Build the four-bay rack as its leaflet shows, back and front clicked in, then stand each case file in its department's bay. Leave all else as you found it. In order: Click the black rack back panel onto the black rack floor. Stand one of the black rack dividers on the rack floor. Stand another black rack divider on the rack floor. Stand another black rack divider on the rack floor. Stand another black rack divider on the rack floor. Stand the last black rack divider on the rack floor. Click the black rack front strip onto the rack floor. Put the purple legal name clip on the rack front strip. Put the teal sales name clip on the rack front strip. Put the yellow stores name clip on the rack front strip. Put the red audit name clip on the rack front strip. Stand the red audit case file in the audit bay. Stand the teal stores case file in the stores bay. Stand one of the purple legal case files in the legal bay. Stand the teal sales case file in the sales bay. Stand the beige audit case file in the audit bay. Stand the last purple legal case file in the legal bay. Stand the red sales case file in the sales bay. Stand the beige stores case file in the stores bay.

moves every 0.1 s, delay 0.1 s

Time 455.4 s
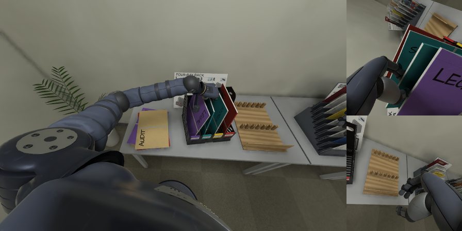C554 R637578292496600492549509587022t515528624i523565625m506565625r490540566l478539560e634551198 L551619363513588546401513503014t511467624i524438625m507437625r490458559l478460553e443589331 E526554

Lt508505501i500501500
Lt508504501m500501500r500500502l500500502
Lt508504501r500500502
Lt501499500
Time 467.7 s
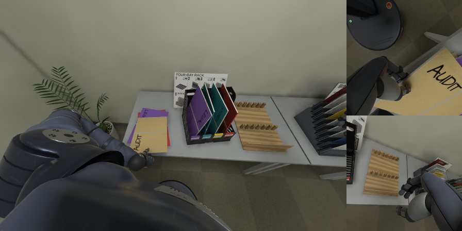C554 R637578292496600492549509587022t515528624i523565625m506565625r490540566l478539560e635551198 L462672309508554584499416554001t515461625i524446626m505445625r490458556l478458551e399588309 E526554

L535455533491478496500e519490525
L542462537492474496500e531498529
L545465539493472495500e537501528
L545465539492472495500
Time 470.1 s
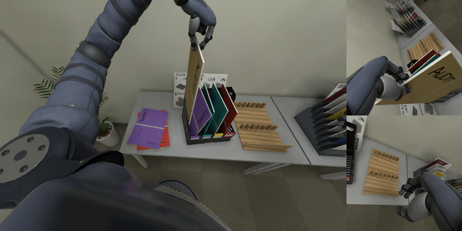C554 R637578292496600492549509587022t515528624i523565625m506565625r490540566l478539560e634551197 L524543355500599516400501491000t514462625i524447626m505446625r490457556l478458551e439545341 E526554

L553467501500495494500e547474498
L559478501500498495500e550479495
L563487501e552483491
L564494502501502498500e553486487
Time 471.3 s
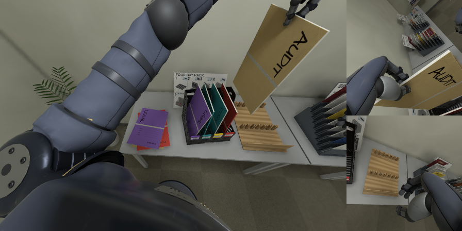C554 R637578292496600492549509587022t515528624i523565625m506565625r490540566l478539560e634551198 L590527356511598515401512492000t514462625i523447626m505446625r490457556l478458551e496520323 E526554

hold
L499500500500500500500
hold
L501500499500499499500
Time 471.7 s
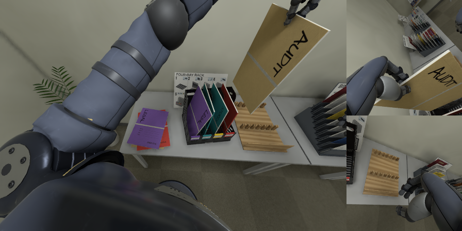C554 R637577292496600492549509587022t515528624i523565625m506565625r490540566l478539560e634551197 L590527357512598515401513492000t514462625i523447626m505446625r490457556l478458551e497520322 E526554

L500502499499498498500
L499506500499498498500e490503507
L499512501499498498500e488504509
L499519503
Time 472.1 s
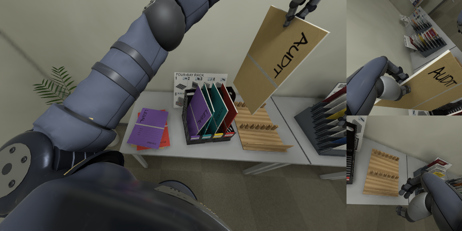C554 R637578292496600492549509587022t515528624i523565625m506565625r490540566l478539560e634551198 L590528356513598514402515489000t514462625i523447626m505446625r490457556l478458551e494522325 E526554

L499529505
L499536506
L499538506
L499540506
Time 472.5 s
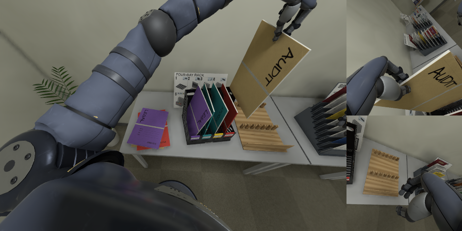C554 R637577292496600492549509587022t515528624i523565625m506565625r490540566l478539560e634551198 L590540359514598514402516488000t514462625i523447626m505446625r490457556l478458551e490529330 E526554

L499544507e490525509
L500548506e492524508
L500548506
L499542508
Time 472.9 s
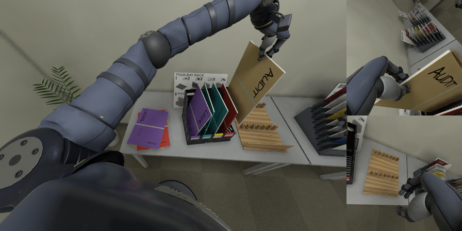C554 R637578292496600492549509587022t515528624i523565625m506565625r490540566l478539560e634551197 L590561361514598514402516488000t514462625i523447626m505446625r490457556l478458551e486540334 E526554

L499531511
L499523512
L499520510
L499522507i497514493m501509495
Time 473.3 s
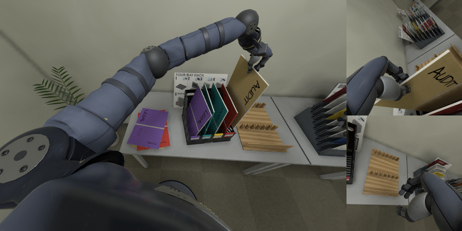C554 R637578292496600492549509587022t515528624i523565625m506565625r490540566l478539560e634551197 L590576366514598514402516488000t514462625i523447626m505446625r490457556l478458551e485549335 E526554

L500524503
L501526501
L501525499
L500523497
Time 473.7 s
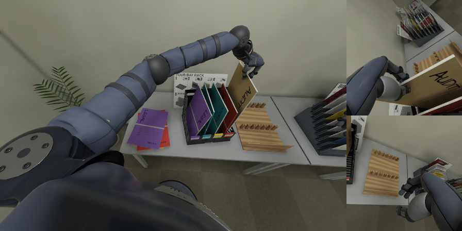C554 R637578292496600492549509587022t515528624i523565625m506565625r490540566l478539560e634551197 L590587368514598514402516488000t514462625i524448625m507445625r490457556l478458551e486555334 E526554

L500520496e497510500
L500514497e498506500
L500506498e499501500
hold
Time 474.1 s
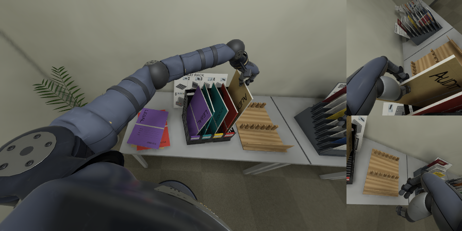C554 R637578292496600492549509587022t515528624i523565625m506565625r490540566l478539560e634551197 L591596367514598514402516488000t514462625i524448625m507445625r490457556l478458551e485559334 E526554

Lt505471486
hold
hold
hold
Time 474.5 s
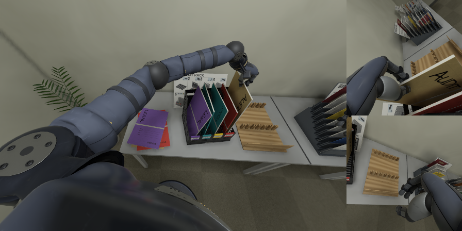C554 R637578292496600492549509587022t515528624i523565625m506565625r490540566l478539560e634551197 L591596367514598514402516488000t514461625i524448625m507444625r490457556l478458551e485559334 E526554

hold
Lt506471487
hold
hold
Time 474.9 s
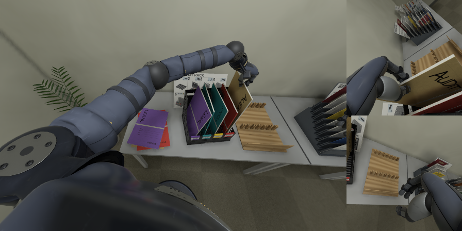C554 R637578292496600492549509587022t515528624i523565625m506565625r490540566l478539560e634551197 L591596367514598514402516488000t514461625i524448625m507444625r490457556l478458551e485559334 E526554

L500505500501495499500
L500513500501491498500
L500519499501491498500
L501522499501492499500
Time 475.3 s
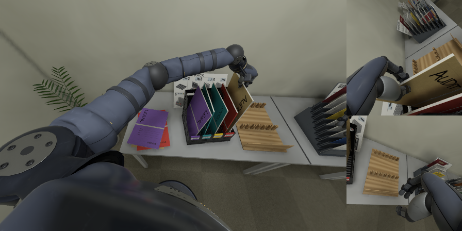C554 R637578292496600492549509587022t515528624i523565625m506565625r490540566l478539560e634551197 L591599367515598516403517482000t514461625i524448625m507445625r490457556l478458551e484561334 E526554

L501523499501495499500
L501523499
L500518499
L500513499
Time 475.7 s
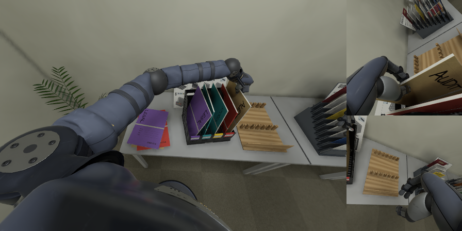C554 R637578292496600492549509587022t515528624i523565625m506565625r490540566l478539560e634551197 L591610367515597518405519475000t514461625i524448625m507444625r490457556l478458551e484566333 E526554

L500511500t507471487m498511495
L500512500
L501513500
L501514500t505477491i497510496m499509496
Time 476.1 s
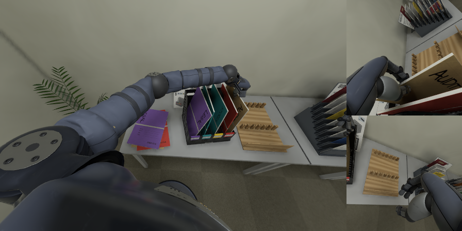C554 R637578292496600492549509587022t515528624i523565625m506565625r490540566l478539560e634551197 L592616367515597518405519475000t515461625i524448625m507445625r490457556l478458551e485569332 E526554

L500510499t502492498i499504499m500503499
Lt500501500i500499500m500499500
L498501500t500502500i500498500m500498500
Lt500503500i500497500m500496500
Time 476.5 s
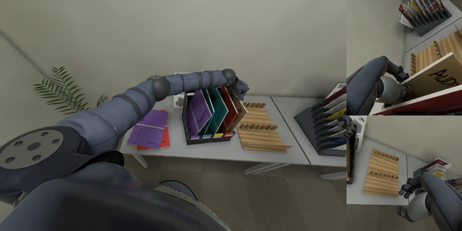C554 R637578292496600492549509587022t515528624i523565625m506565625r490540566l478539560e634551198 L592620367515597518405519475002t514463625i525447626m507444625r490457556l478458551e485571332 E526554

Lt500503500i500496500m500495500
Lt501505499i500494500m500495500r500502504l501501504
Lt501503499m500498500r500501503l500501503
Li499496500r500502507l501502506
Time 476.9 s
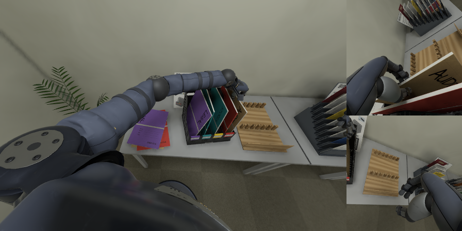C554 R637578292496600492549509587022t515528624i523565625m506565625r490540566l478539560e634551197 L592620367515597518405519475011t514467625i525442625m507439625r490457556l478459551e485571331 E526554

Lr500501504l500501503
Lr500500504
Lr500500502l500500502
Lr500500502
Lr500500502
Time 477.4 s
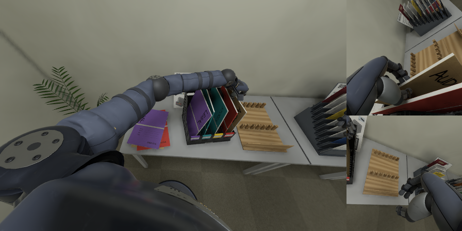C554 R637578292496600492549509587022t515528624i523565625m506565625r490540566l478539560e634551197 L592620367515597518405519475015t515468624i524438625m507439625r490459564l478461557e485572332 E526554

Lr500500502l501500502
L500498500
L500487500t500499500r500501501e500490504
L499476500t500504500i500495500m500495500
L496471500t500513500i500487500m500487500
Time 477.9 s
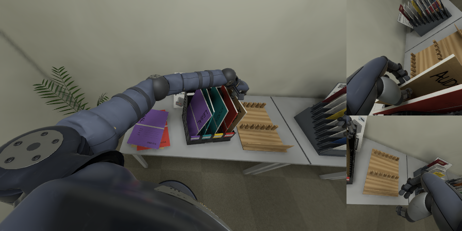C554 R637578292496600492549509587022t515528624i523565625m506565625r490540566l478539560e634551197 L592617367515597518405519475015t515468624i524438625m507439625r490459566l479461559e485570332 E526554

L490472499500499500500t500521500i500479500m500479500
L472481500500498500500t500522500i500479500m500479500
L455492502500497500500
L442499502499496500500
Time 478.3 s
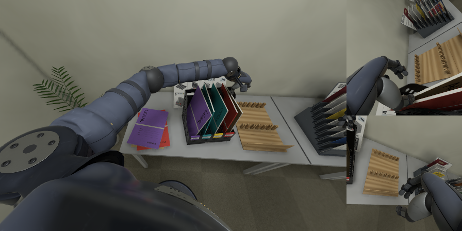C554 R637578292496600492549509587022t515528624i523565625m506565625r490540566l478539560e634551198 L586606367514597519406519473052t515486624i524419626m507419626r490460566l479461560e477565337 E526554

L437501501499496501500e439500509
L435502501499495501500e438499504
L436503502499495501500e439500499
L437508503499494501500e441501494
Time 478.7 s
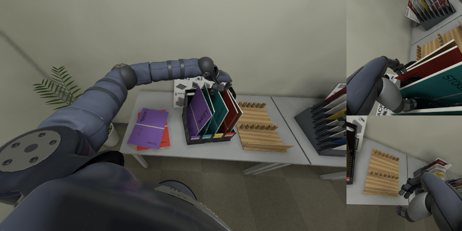C554 R637578292496600492549509587022t515528624i523565625m506565625r490540566l478539560e635551197 L560606368513597520408519467066t515494624i524413625m507413625r490460566l479461560e452566340 E526554

L438512506498492501500
L440518509497490501500
L442525513496489501500
L446531515495487502500
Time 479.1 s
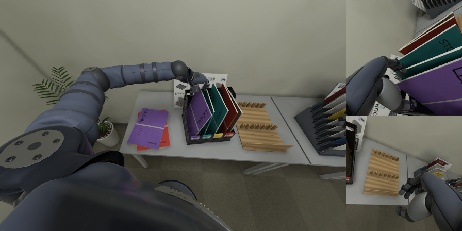C554 R637578292496600492549509587022t515528624i523565625m506565625r490540566l478539560e634551198 L533611371510598519412518456066t515494624i524413625m507413625r490460566l479461560e427567336 E526554

L450535517495485503500
L454538519495484502500e479505488
L455539520495484502500e482504489
L455539520495484502500
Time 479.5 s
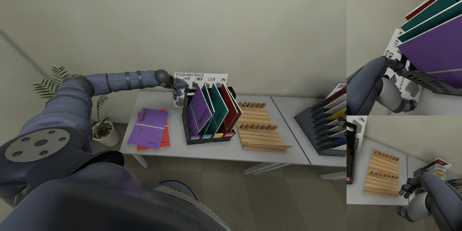C554 R637578292496600492549509587022t515528624i523565625m506565625r490540566l478539560e634551198 L510626378504599513423512437066t515494624i524413625m507413625r490460566l479461560e414570330 E526554

L457539520495484502500
L457538520495485501500
L458537519495485501500
L457538519495484500500
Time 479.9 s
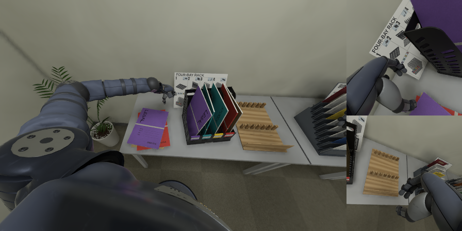C554 R637578292496600492549509587022t515528624i523565625m506565625r490540566l478539560e634551198 L491643387500600505440504420066t515494624i524413625m507413625r490460566l479461560e409573326 E526554

L455539520495484499500
L454540520494484499500e502507498
L455540520494484500500
L459539519495485500500
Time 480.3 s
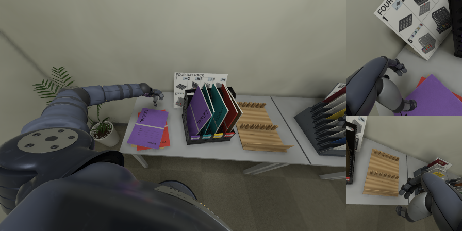C554 R637578292496600492549509587022t515528624i523565625m506565625r490540566l478539560e634551198 L471661395500600496462497408066t515494624i524413625m507413625r490460566l479461560e409577324 E526554

L463539516496487500500
L474536511498491500500
L485533506499494500500
L493529504
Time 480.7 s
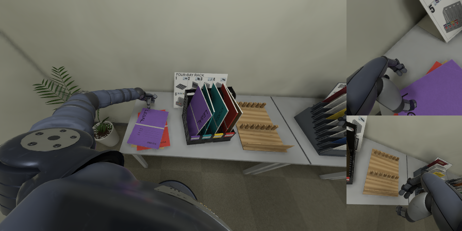C554 R637578292496600492549509587022t515528624i523565625m506565625r490540566l478539560e634551197 L456678402502599490480490403066t515494624i524413625m507413625r490460566l479461560e415584325 E526554

L497525502
L499515501
hold
hold
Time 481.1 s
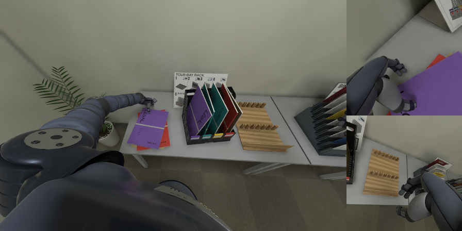C554 R637578292496600492549509587022t515528624i523565625m506565625r490540566l478539560e634551197 L453688403502599489482490402066t515494624i524413625m507413625r490460566l479461560e423591324 E526554

hold
L501507500500499500500
L501514499
L501514497
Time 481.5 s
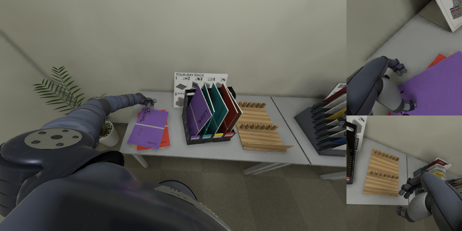C554 R637577292496600492549509587022t515528624i523565625m506565625r490540566l478539560e635551198 L454689403503599490483490402066t515494624i524413625m507413625r490460566l479461560e424592325 E526554

L501510494
L500505490
L499502486
L499500480e479492496
